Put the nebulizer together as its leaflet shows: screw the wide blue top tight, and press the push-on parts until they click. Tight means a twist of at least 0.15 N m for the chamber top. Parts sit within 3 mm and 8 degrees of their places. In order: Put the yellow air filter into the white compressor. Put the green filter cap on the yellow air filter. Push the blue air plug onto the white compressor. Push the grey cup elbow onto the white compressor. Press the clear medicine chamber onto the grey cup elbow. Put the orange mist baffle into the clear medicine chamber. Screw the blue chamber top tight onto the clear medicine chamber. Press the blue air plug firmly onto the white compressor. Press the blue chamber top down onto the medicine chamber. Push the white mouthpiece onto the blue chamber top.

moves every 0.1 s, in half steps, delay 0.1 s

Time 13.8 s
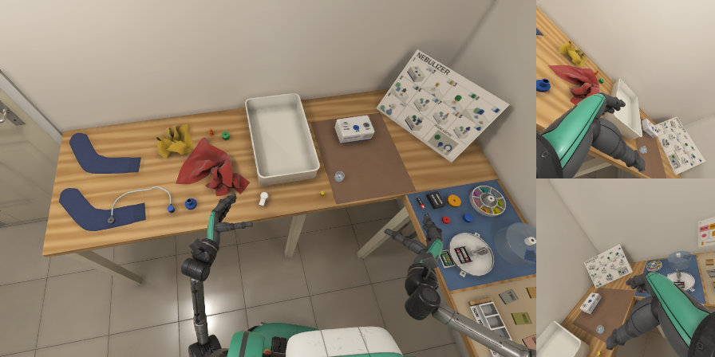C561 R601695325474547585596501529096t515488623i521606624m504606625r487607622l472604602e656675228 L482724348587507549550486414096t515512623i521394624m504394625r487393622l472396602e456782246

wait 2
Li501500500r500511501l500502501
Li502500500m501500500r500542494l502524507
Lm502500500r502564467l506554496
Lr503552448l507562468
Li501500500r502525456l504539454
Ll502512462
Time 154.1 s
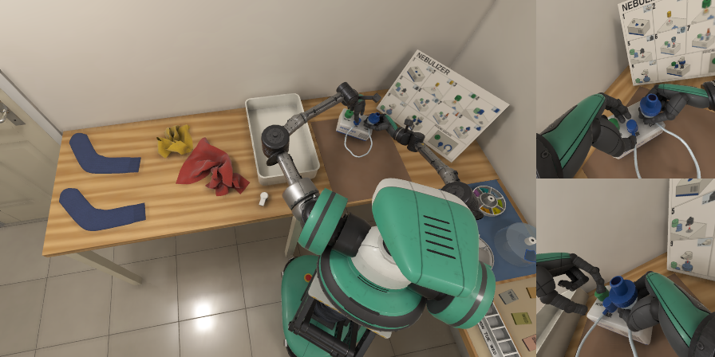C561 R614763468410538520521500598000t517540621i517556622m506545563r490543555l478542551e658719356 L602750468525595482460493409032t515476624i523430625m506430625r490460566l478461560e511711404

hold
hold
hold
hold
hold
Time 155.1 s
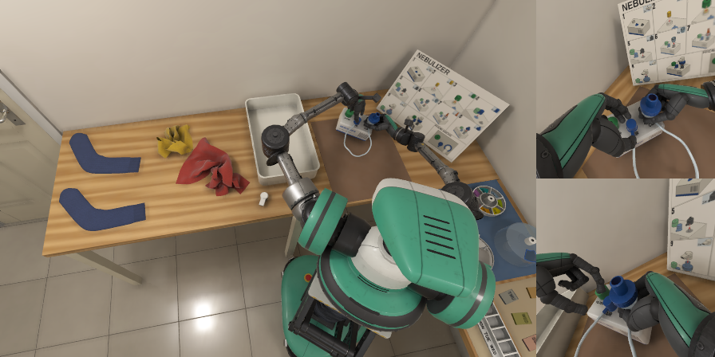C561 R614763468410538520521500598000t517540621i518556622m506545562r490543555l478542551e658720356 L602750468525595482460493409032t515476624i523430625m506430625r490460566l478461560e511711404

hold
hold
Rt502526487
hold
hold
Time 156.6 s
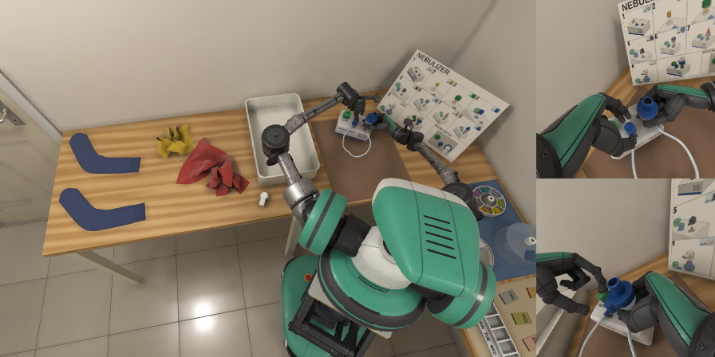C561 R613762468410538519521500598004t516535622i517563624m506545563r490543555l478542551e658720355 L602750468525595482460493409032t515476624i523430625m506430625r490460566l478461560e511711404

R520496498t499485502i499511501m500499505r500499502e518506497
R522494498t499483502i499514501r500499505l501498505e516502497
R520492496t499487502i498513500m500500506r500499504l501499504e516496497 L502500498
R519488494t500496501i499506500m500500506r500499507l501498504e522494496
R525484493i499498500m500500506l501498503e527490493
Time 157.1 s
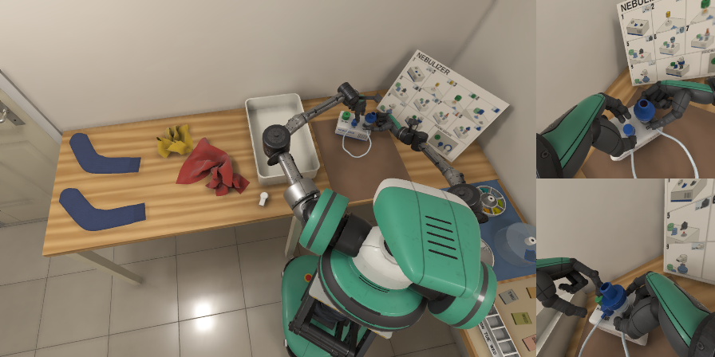C561 R618761468410538520522500598029t515517624i515579625m506544570r490541561l478539556e663720354 L603750468525595482460493409032t515476624i523430625m506430625r490460566l478461560e511711404

R529482494t500502500i500495500r500500505l501499503e525494491
R527484495r500500502e523496492
R521488494i500498500r500500502
R511492496l500501501
hold
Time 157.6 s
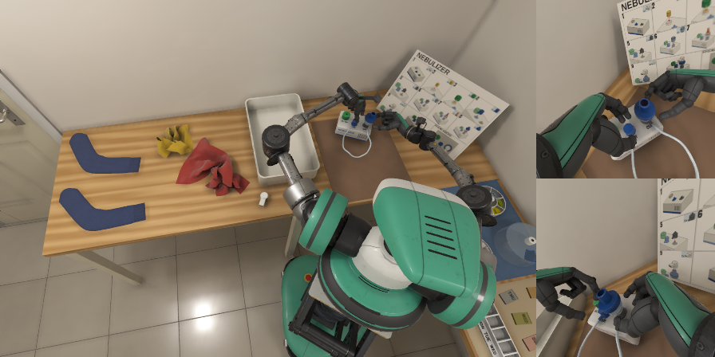C561 R624757467410538520522501598025t515519624i515574625m506544574r490540566l479538559e668718352 L602750468525595482460493409032t515476624i523430625m506430625r490460566l478461560e511711404

hold
R512494488501500494500 L499502506500512500500
R527488472502502487500 L498504513500524502500
R545480457502506479500 L497506515502530502500
R554476443503508473500 L496504513502530502500
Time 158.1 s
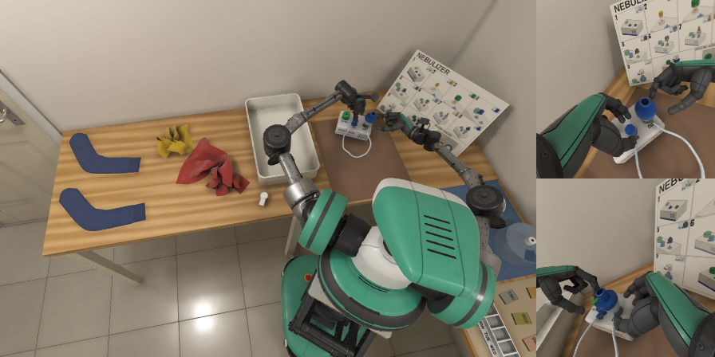C561 R629756462414545522524498597025t515519624i515574625m506544574r490540566l479539559e677711348 L602751470521596479448493415032t515476624i523430625m506430625r490460566l478461560e513712405

R566470428504510467500 L496504513500528500500
R576470418503510461500 L496506513500528500500
R581470413500510459500 L498510511502524500500
R583470411500510457500 L499514506502518502500
R584472410502510457500 L502520500500510502500
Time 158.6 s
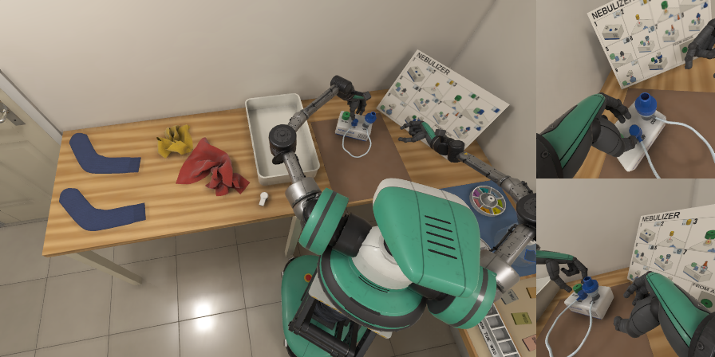C561 R649749441436570531531487594025t515519624i515574625m506544574r490540566l479539559e691686328 L601754473515596476430494429032t515476624i523430625m506430625r490460566l478461560e518714407

R581474415502510459500 L503526493
R563482437500508467500 L503522493
R543488459500506478500e500466457 L502512498
R533492469499504484500e512490465 L502510498
R533494469499504484500e519498462 L502510498
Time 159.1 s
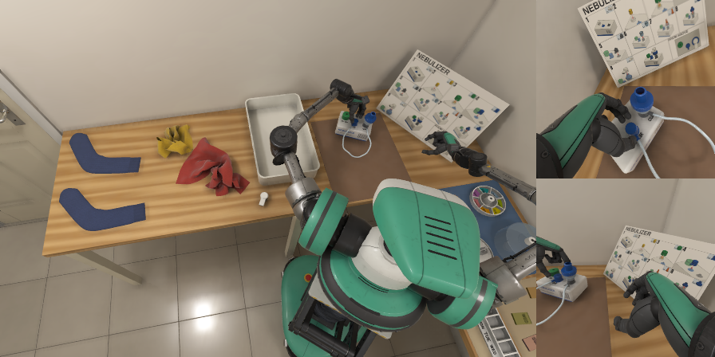C561 R665745426458583536534477591025t515519624i515574625m506544574r490540566l479539559e692673312 L602758472514596476429493430032t515476624i523430625m506430625r490460566l478461560e518716407

R530494468499504484500e515498462 L501508496
R536490463500504480500e516498456 L501506496
R554488443501508471500e529508429
R576480428501510463500e539520407
R592482427500512459500e539534409
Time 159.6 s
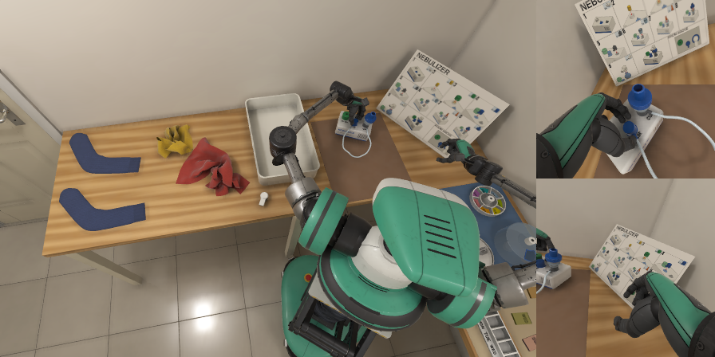C561 R678742413480590538534470589025t515519624i515574625m506544574r490540566l479539559e699675296 L602760472514596476429493430032t515476624i523430625m506430625r490460566l478461560e517716407

R593484435500512459500e538548413
R581492433499510462500e537568417
R564498429497510466500e533582416
R550502433498508470500e524584426
R540504443499506476500e515576440 L500498500
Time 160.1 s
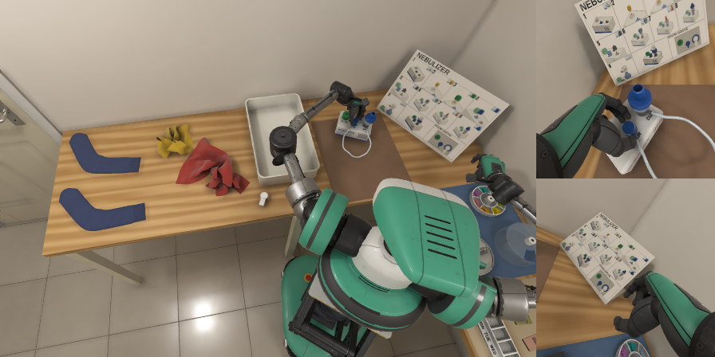C561 R698741395512592537530461587025t515519624i515574625m506544574r490540566l479539559e708693274 L602760472514596476429493430032t515476624i523430625m506430625r490460566l478461560e517716407

R530504455501506482500e507560454
R521506470499504486500e504546469
R511504486500502492500e501526485
Re499504496
hold
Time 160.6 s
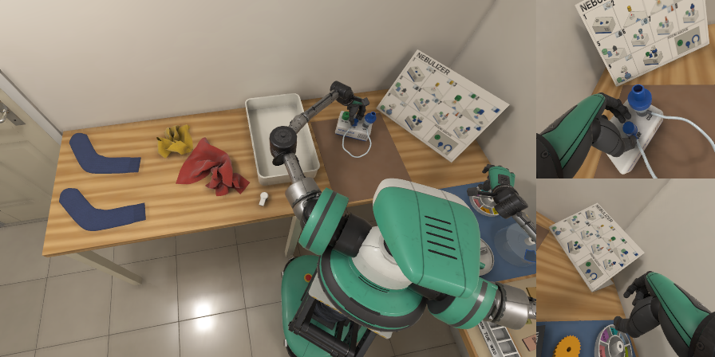C561 R703742388523590537529458586025t515519624i515574625m506544574r490540566l479539559e709703266 L602760472514596476429493430032t515476624i523430625m506430625r490460566l478461560e518716407

hold
hold
R500498498
hold
L498500500
L496500501
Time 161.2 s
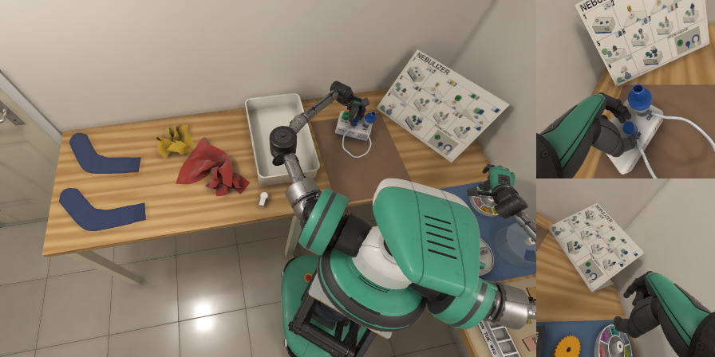C561 R703742388523590537529458586025t515519624i515574625m506544574r490540566l479539559e709703266 L602760472514596476429493430032t515476624i523430625m506430625r490460566l478461560e518716407

hold
R500500500
hold
Lt500498500i500501500m500501500
L502500498t500494500i500505500m500505500
L504500497500500498500
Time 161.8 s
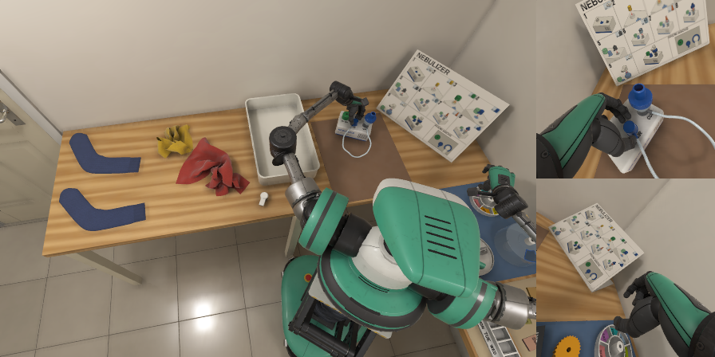C561 R703742388523590537529458586025t515519624i515574625m506544574r490540566l479539559e709703266 L602760472514596476429493430028t515475625i523431625m506431625r490460566l478461560e517716407

Lt500495500i500505500m500505500
Lt500496500i500505500m500505500
L500500500t500501500i500505500m500505500
Lt500499499i500501499m500502499
L500500498500492500500t501490497i500504498m500504497r500500499l500500499
L497500496500482500500t502482495i499506498m500507497r500500497l501500497
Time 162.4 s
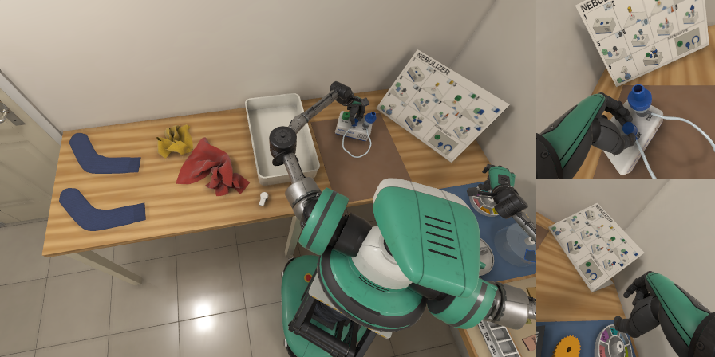C561 R703742388523590537529458586025t515519624i515574625m506544574r490540566l479539559e709703266 L602760472516596476430493429020t515471624i524437625m506436625r490460566l478461560e517717407

L497500496502472500500t502478493i499509497m499509496e478486490
L498498498502464500500t503480494r500500497l501499497
L498500498500460500500m499511496r500500497l501499497
L498500500500460500500
L500500500500462500500t505482494r500500497l500500498
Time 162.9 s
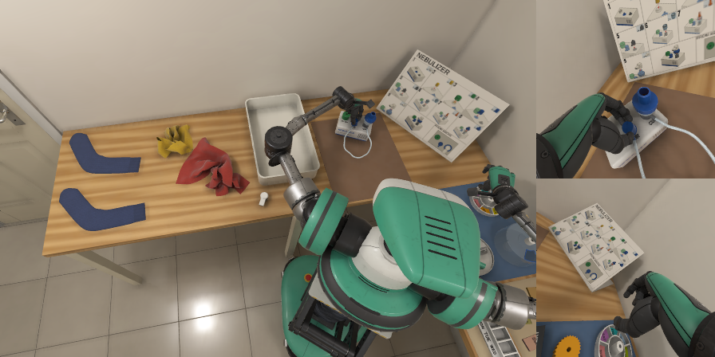C561 R703742388523590537529458586025t515519624i515574625m506544574r490540566l479539559e709703266 L602760471522596482455494411017t513469624i524438625m506436625r490460561l479460555e513714405

L500500500500464500500r500500497l500500498
L498500500500476500500
Lr500499497l500499498
hold
L500498500500498500500
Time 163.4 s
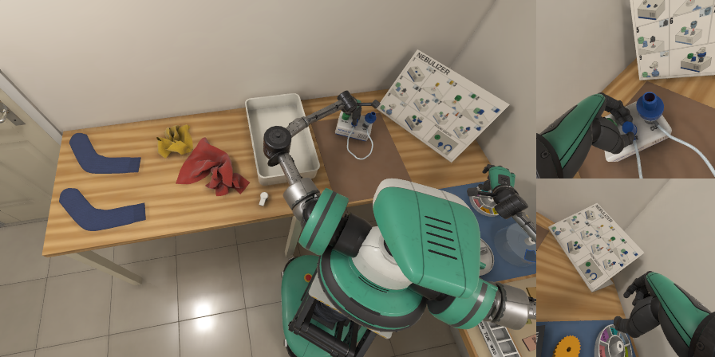C561 R703742388523590537529458586025t515519624i515574625m506544574r490540566l479539559e709703266 L602760471525596486471494405017t513469624i524438625m506436625r490459557l479459552e512713405

hold
Lt506481494r499499499l500499499
hold
L500500500500490500500
L500500500500478500500r500498499
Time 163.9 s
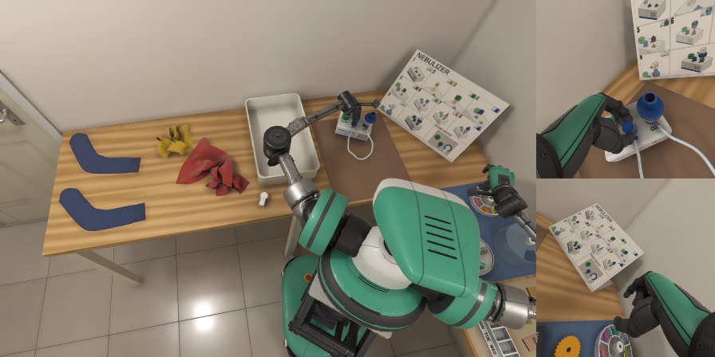C561 R703742388523590537529458586025t515519624i515574625m506544574r490540566l479539559e709703266 L602760471526596487474494404017t514469624i524438625m506436625r490458556l478458551e512713405

L500498500500478500500
Lt505483494m500509496
L500498500500502500500t502492498i499504499m500504498r500501500
L500498500500512500500t500501500i500499500m500499500
L500496500500512500500
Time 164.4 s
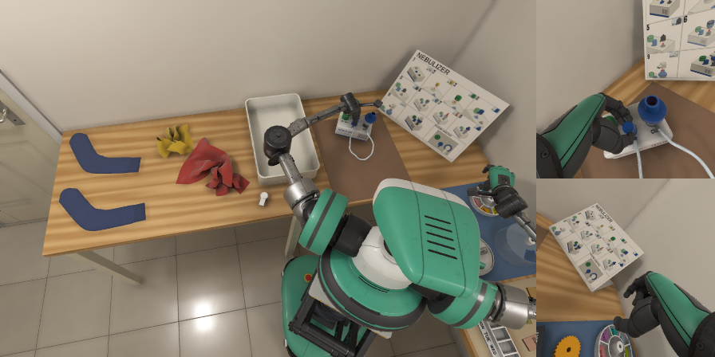C561 R703742388523590537529458586025t515519624i515574625m506544574r490540566l479539559e709703266 L602760471526596488479494402019t514470624i525437625m506435625r490458556l478458551e512713405

Lt500501500i500498500m500498500
L498484500t500502500i500498500m500498500
L494466501t500500499i500499500m500499500
L498442502503510507500t500506500i500494500m500495500r500501502l500501501e509472502
L508424498508526519500t501506500r500501504l500502504
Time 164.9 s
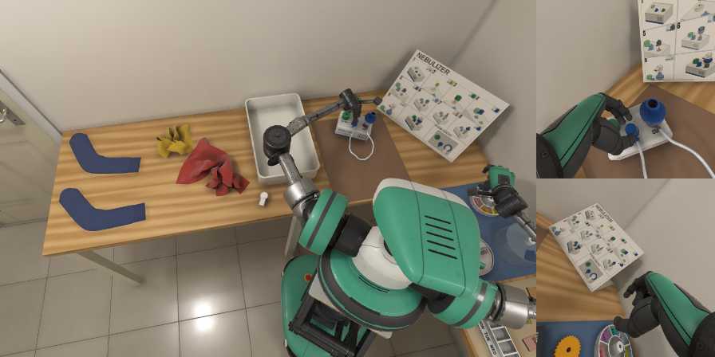C561 R703742388523590537529458586025t515519624i515574625m506544574r490540566l479539559e709703266 L601754472524596488474494404024t514472624i525434625m506432625r490458556l478458551e512711405

L525412493513538526500r500503505l500501503
L542416488516544530500i499498500r500501506l501501505
L558438485517542527500
L564468482519538523500r500499503l500500503
L556498483516530517500r500500502l500500502
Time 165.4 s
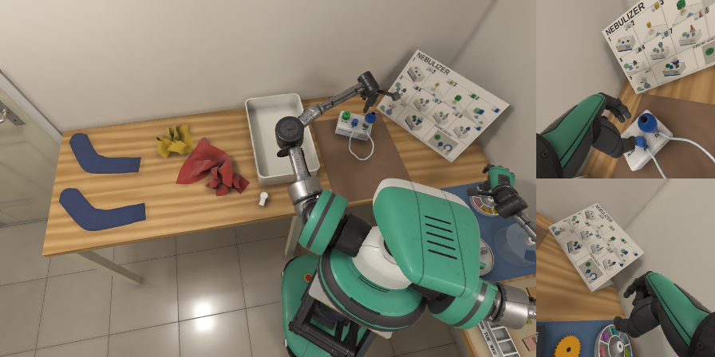C561 R703742388523590537529458586025t515519624i515574625m506544574r490540566l479539559e709703266 L612736469498600499443498418034t515477624i524429625m506428625r490460564l479460557e525703408

L539518488513524514500r500500502l500500502
L519520494510514508500r500500502
L507510497504506501500
Ll501501501
hold
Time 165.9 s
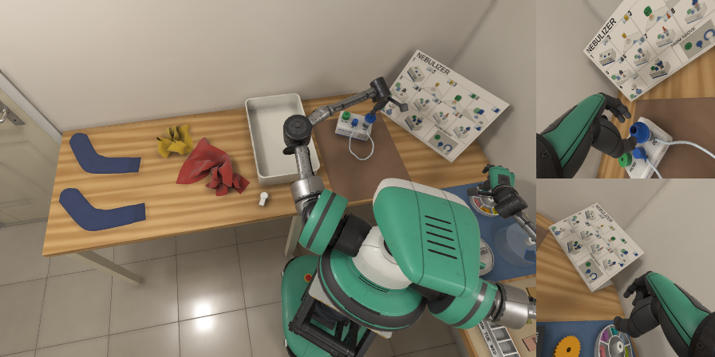C561 R703742388523590537528458586025t515519624i515574625m506544574r490540566l479539559e709703266 L617739467492600506434499425034t515478624i524429625m506428625r490460566l479460559e529703409

L498498500500500500500
L498506500
L496514501
L496522501e494504499
L498526500e494504499
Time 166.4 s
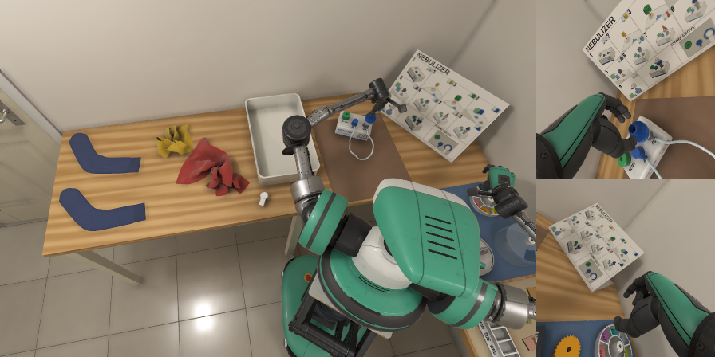C561 R703742388523590537529458586025t515519624i515574625m506544574r490540566l479539559e709703266 L616742468492600506434499425034t515478624i524429625m506428625r490460566l479461560e528704409

L498524500e500504502
L498520500
L498512500
hold
hold
